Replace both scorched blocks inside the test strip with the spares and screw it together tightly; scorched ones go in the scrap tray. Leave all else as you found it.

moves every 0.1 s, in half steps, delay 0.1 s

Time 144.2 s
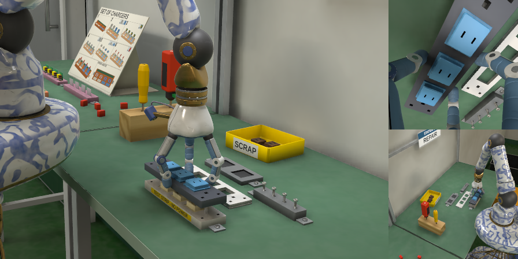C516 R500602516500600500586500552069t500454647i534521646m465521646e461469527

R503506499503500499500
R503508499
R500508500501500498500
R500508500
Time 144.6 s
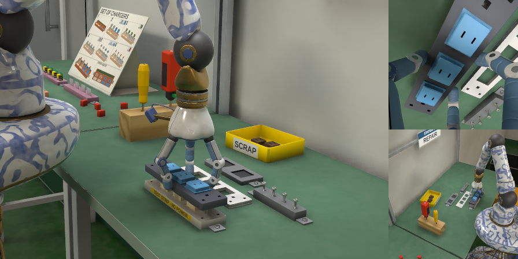C516 R501603516500600501586499552069t500454647i534521646m465521646e462470525

R500508500
R501506498
hold
hold
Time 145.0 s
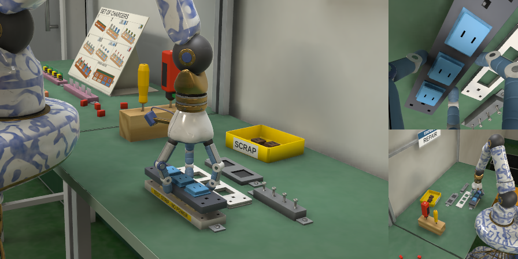C516 R501605517501600501585499552069t500454647i534520646m465520646e463471525

hold
R501504498
R501508498
R501508498
R501508498
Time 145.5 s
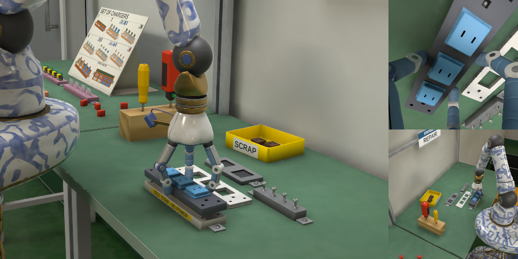C516 R501606517501600501586499552069t500454647i535520646m465520646e463471525

R501508498
R503508499
R501508498
R501508498
